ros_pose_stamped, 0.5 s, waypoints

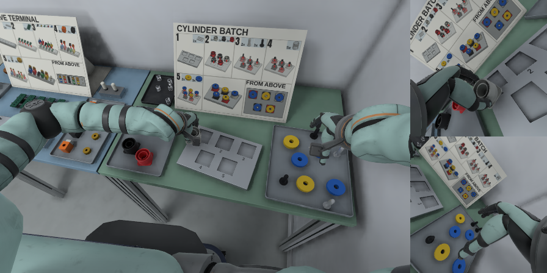R 370 -398 203, 0 0 -100, 100 0 0, 81, tips 13 -10 103, 20 89 104, 5 90 105. L 466 -65 69, -1 1 -100, -98 20 1, 40, tips 13 -14 105, 17 -68 105, 3 -65 105. Base. Camera 74 -198 661, 54 12 -83, 11 -99 -8
right_pose: {position: {x: 0.3696, y: -0.3984, z: 0.2033}, orientation: {x: -0.707, y: -0.707, z: 0.000, w: 0.001}}
right_gripper: {position: 0.0806}
right_thumb: {thumb_x: 0.0126, thumb_y: -0.0103, thumb_z: 0.1033}
right_index: {index_x: 0.0199, index_y: 0.0889, index_z: 0.1043}
right_middle: {middle_x: 0.0053, middle_y: 0.0896, middle_z: 0.1053}
left_pose: {position: {x: 0.4656, y: -0.0650, z: 0.0689}, orientation: {x: 0.633, y: -0.774, z: -0.004, w: 0.001}}
left_gripper: {position: 0.0404}
left_thumb: {thumb_x: 0.0132, thumb_y: -0.0136, thumb_z: 0.1047}
left_index: {index_x: 0.0173, index_y: -0.0678, index_z: 0.1053}
left_middle: {middle_x: 0.0029, middle_y: -0.0654, middle_z: 0.1048}
base: {forward: 0.0000, left: 0.0000, turn_left: 0.000}

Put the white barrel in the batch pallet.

right_pose: {position: {x: 0.3695, y: -0.3983, z: 0.2033}, orientation: {x: -0.707, y: -0.707, z: 0.000, w: 0.001}}
right_index: {index_x: 0.0200, index_y: 0.0889, index_z: 0.1043}
right_middle: {middle_x: 0.0049, middle_y: 0.0896, middle_z: 0.1053}
left_pose: {position: {x: 0.4479, y: -0.1998, z: 0.0700}, orientation: {x: 0.505, y: -0.863, z: 0.001, w: 0.000}}
left_gripper: {position: 0.0269}
left_thumb: {thumb_x: 0.0169, thumb_y: -0.0534, thumb_z: 0.0895}
left_index: {index_x: 0.0167, index_y: -0.0400, index_z: 0.0974}
left_middle: {middle_x: 0.0039, middle_y: -0.0508, middle_z: 0.1009}
